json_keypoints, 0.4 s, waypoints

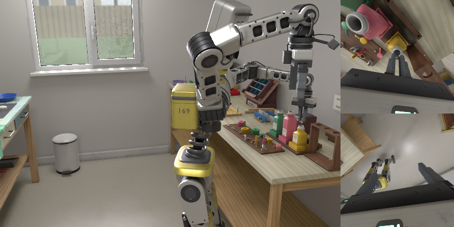R 302 -354 1331, 0 0 -100, 0 -100 0, 110. L 489 358 1026, 0 0 -100, 84 -55 0, 11. Base. Camera 105 -1325 1534, -18 94 -28, 98 18 -1
{"right": {"points": [301.9, -353.9, 1450.7, 302.0, -288.9, 1330.7, 301.8, -418.9, 1330.7]}, "left": {"points": [489.7, 357.7, 1145.6, 502.2, 349.3, 1025.6, 476.6, 366.1, 1025.6]}, "base": [0.0, 0.0, 0.000]}

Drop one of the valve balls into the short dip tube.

{"right": {"points": [302.3, -353.7, 1450.8, 302.4, -288.7, 1330.8, 302.2, -418.7, 1330.8]}, "left": {"points": [487.9, 357.9, 1138.5, 500.4, 349.7, 1018.5, 475.8, 365.8, 1018.5]}}
